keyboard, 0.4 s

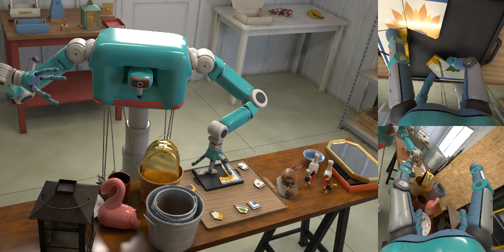R -424 776 1486, 99 7 -15, -16 5 -99, 126, tips 0 -73 123, 72 0 123, 0 72 123, -72 0 123. L 237 1187 1606, 1 100 -1, -25 -1 -97, 34, tips 0 24 123, 88 0 115, 0 -23 123, -89 0 115. Base. Camera 1215, 6 51 86, 99 -11 0

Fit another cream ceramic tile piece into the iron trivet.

L> thumb 0 3 1 index -3 0 4 middle 0 -5 2 ring 3 0 4
